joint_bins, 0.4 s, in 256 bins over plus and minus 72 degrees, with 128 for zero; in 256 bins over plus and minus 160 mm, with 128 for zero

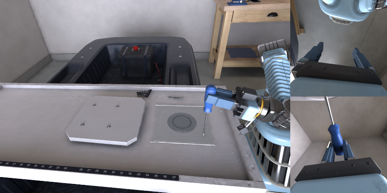R joints 30 14 17 87 54 -92 -75, 450 -641 958, -13 -97 20, 99 -13 0, 29. L joints -69 22 -19 59 -6 116 49, 311 -32 962, 0 0 -100, 0 100 0, 94. Torso joints 240. Camera 925 -758 1298, -80 -14 -59, -13 99 -7

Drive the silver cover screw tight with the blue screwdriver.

137 108 125 151 117 165 148 0 128 128 128 128 128 128 128 255 128
